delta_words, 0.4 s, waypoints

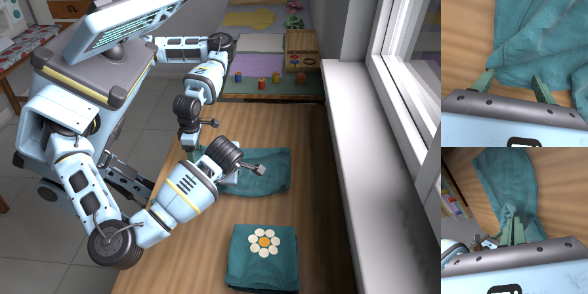R -6 680 734, 8 79 61, -11 61 -78, 3. L -140 783 926, 1 100 2, -15 2 -99, 76. Base. Camera 798, -4 63 78, 100 6 0

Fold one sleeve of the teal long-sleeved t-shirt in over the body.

R left 23 down 24 near 26 tipaway 3 close 1 L down 1 away 1 tipaway 0 close 1 B500500500
